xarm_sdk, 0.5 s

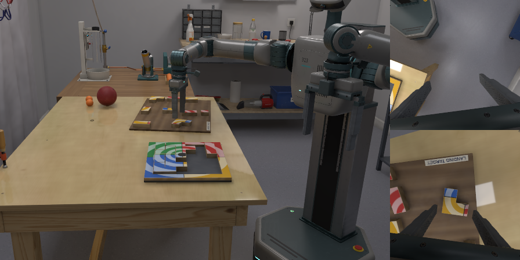R 475 -487 72, -1 0 -100, 80 60 -1, 94. L 603 426 259, 0 0 -100, 0 100 0, 128. Base. Camera 1484 1032 620, -56 -76 -33, -81 58 2
right.set_servo_cartesian([474.5, -487.2, 71.7, -179.6, 0.0, 127.1])
right.set_gripper_position(621)
left.set_servo_cartesian([602.7, 425.7, 258.8, 180.0, -0.1, -179.9])
left.set_gripper_position(850)
base.move(0.0, 0.0, 0.0)

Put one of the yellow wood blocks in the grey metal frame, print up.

right.set_servo_cartesian([474.9, -485.8, 35.5, -179.6, -0.1, 127.6])
left.set_servo_cartesian([602.4, 425.6, 258.9, 180.0, -0.1, -179.9])
